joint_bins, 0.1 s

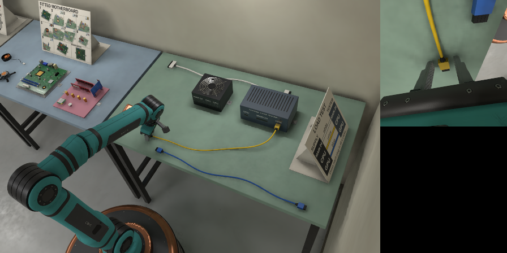R joints -21 -11 125 19 70 -108, 444 223 16, -16 26 -95, -84 -54 0, 41. Base. Camera 200 -759 1227, 27 57 -78, 80 -58 -15

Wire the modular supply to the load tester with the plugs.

128 128 128 128 128 128 66 128 128 128
